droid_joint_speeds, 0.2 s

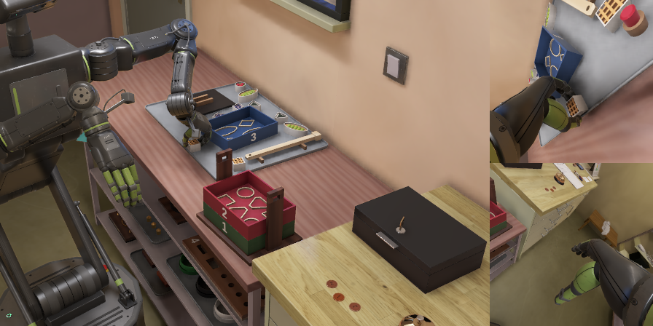R joints 93 18 -71 88 -123 96 -117, 559 -29 274, 0 0 -100, 100 0 0, 96, tips 15 -12 123, 21 106 124, 4 106 125, -13 107 122, -28 104 102. L joints 88 99 -118 137 54 -104 115, 165 456 31, -44 -6 -89, -14 -98 14, 41, tips 15 -19 124, 23 -75 125, 6 -75 125, -10 -40 66, -21 -39 59. Torso joints 368. Base. Camera 1657 -608 1108, -64 55 -54, 65 76 0

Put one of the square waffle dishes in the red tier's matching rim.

[0.00, 0.00, 0.00, 0.00, 0.00, 0.00, 0.00, 0.00, 0.000, 0.000, 0.000, 0.000, 0.000, 0.000, 0.000, 0.000, 0.000, 0.000, 0.000, 0.000, 0.000, 0.000, 0.000, 0.00, 0.00, 0.00, 0.00, 0.00, 0.00, 0.00, 0.64, 0.001, -0.010, 0.000, 0.000, 0.017, 0.000, 0.000, 0.014, 0.000, 0.000, 0.000, 0.000, 0.000, 0.000, 0.000, 0.000, 0.000, 0.000, 0.00]
